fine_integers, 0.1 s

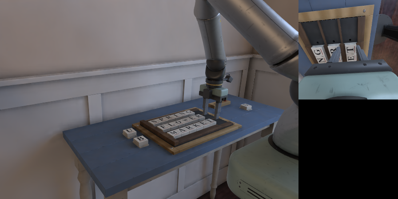R 416 -83 861, 0 0 -100, -100 -1 0, 50. Base. Camera -154 639 1212, 78 -55 -31, -57 -82 1
41626,-8276,86090,22313,-22104,-59,5005,0,0,0

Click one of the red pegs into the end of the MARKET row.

43961,-12311,86990,22324,-22081,-71,4705,-8,12,1
